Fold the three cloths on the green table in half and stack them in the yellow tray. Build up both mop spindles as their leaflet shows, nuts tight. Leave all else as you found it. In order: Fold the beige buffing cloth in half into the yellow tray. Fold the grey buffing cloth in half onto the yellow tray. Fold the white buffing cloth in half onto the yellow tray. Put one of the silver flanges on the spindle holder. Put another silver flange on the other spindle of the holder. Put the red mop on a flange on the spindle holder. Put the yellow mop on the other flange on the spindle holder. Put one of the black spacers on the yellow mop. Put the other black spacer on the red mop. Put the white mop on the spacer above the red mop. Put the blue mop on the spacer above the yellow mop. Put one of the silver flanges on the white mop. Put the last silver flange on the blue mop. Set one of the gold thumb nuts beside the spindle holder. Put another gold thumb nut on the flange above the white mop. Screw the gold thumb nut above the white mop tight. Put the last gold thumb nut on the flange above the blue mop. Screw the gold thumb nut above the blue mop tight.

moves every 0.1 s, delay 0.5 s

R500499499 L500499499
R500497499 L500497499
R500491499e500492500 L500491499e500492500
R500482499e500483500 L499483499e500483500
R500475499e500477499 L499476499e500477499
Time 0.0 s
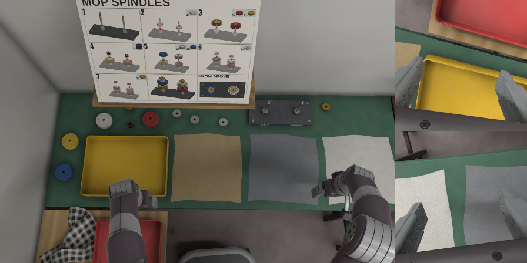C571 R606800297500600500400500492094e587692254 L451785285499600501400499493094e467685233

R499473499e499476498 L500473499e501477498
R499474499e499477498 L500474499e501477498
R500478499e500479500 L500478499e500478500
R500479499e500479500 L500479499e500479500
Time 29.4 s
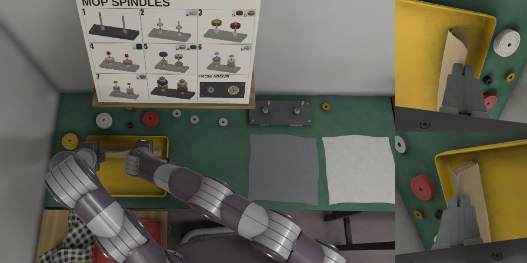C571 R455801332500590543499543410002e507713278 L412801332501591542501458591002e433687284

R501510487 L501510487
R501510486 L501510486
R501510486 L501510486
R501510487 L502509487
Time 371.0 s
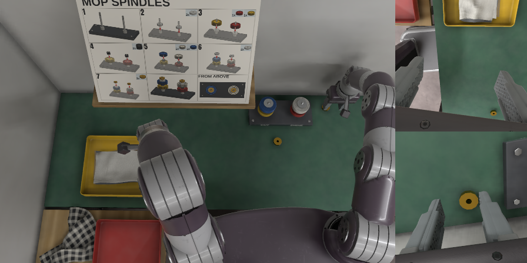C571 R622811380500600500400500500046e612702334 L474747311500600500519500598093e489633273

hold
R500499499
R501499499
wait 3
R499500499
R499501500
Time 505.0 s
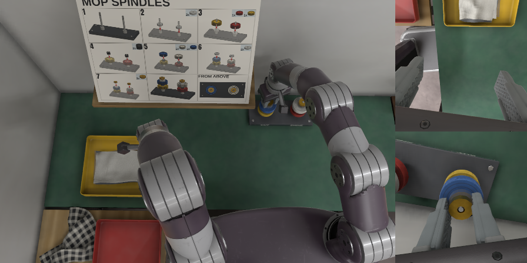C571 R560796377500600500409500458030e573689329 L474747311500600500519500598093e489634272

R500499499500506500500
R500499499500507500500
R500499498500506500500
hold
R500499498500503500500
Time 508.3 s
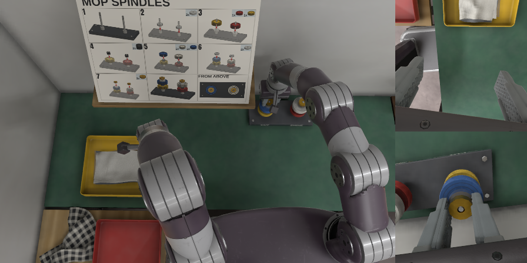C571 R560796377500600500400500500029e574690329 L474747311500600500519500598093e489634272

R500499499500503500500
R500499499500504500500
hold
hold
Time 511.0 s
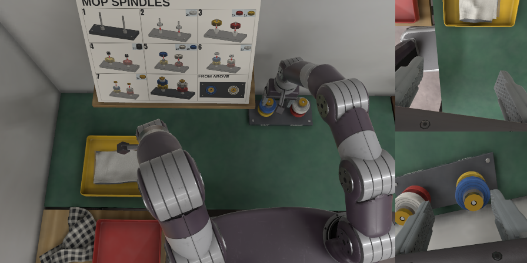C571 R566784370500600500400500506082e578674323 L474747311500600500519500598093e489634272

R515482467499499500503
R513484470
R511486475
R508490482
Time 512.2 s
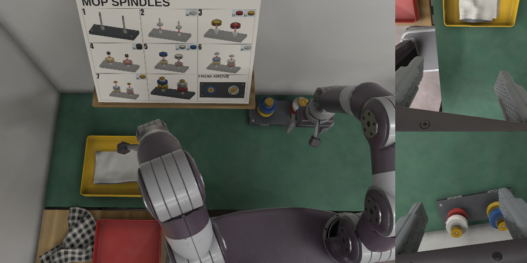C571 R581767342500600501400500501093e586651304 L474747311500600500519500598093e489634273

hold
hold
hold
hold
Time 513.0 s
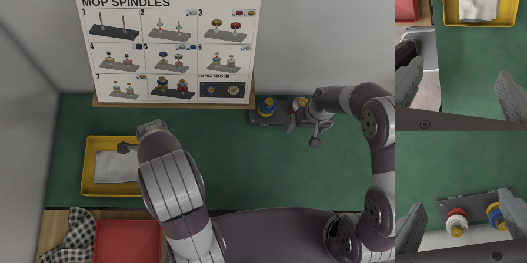C571 R580767342500600501400500501093e586651304 L474747311500600500519500598093e489634273

done
